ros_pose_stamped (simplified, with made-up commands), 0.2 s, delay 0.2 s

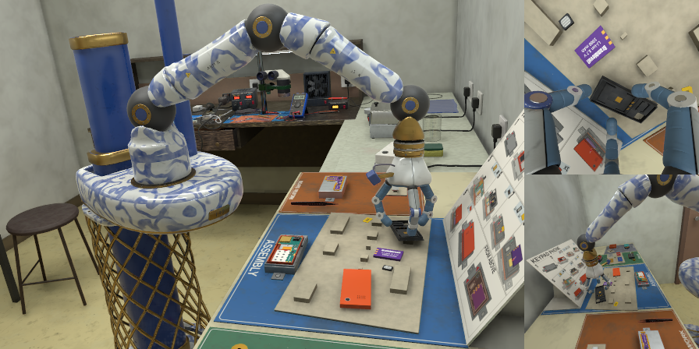R 568 271 39, 5 -11 -99, -69 72 -11, 64, tips 0 -40 141, 35 20 141, -35 20 141. Base. Camera 1035 -498 474, -73 61 -32, 66 74 -10
pose: {position: {x: 0.5682, y: 0.2712, z: 0.0391}, orientation: {x: -0.372, y: 0.926, z: -0.061, w: 0.002}}
gripper: {position: 0.0640}
thumb: {thumb_x: 0.0000, thumb_y: -0.0398, thumb_z: 0.1411}
index: {index_x: 0.0347, index_y: 0.0201, index_z: 0.1411}
middle: {middle_x: -0.0346, middle_y: 0.0204, middle_z: 0.1415}
base: {forward: 0.0000, left: 0.0000, turn_left: 0.000}

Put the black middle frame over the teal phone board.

pose: {position: {x: 0.5696, y: 0.2726, z: 0.0386}, orientation: {x: -0.375, y: 0.925, z: -0.059, w: 0.005}}
gripper: {position: 0.0638}
thumb: {thumb_x: 0.0000, thumb_y: -0.0398, thumb_z: 0.1403}
index: {index_x: 0.0346, index_y: 0.0199, index_z: 0.1411}
middle: {middle_x: -0.0344, middle_y: 0.0202, middle_z: 0.1415}
base: {forward: -0.0001, left: 0.0001, turn_left: 0.000}
